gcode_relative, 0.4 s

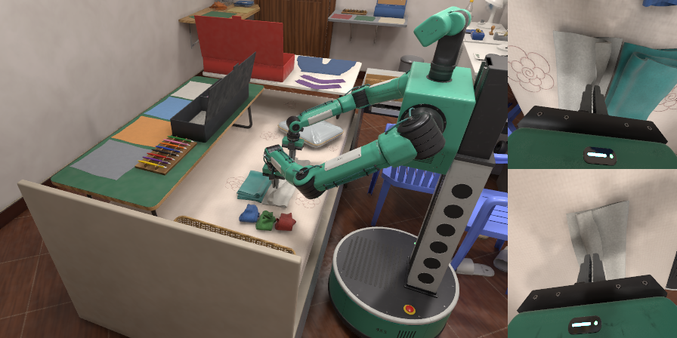R 632 -282 62, -3 4 -100, -100 -4 3, 4. L 627 -16 64, -2 -15 -99, 100 5 -2, 4. Base. Camera 149 1324 1150, 33 -75 -57, -91 -41 0

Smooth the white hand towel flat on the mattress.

T1 G91 G1 X-19.9 Y22.8 Z-20.8 A2.9 B-1.4 C-0.1 S1.2
T2 G91 G1 X-13.9 Y-30.1 Z-22.0 A2.2 B-1.5 C-0.1 S0.8
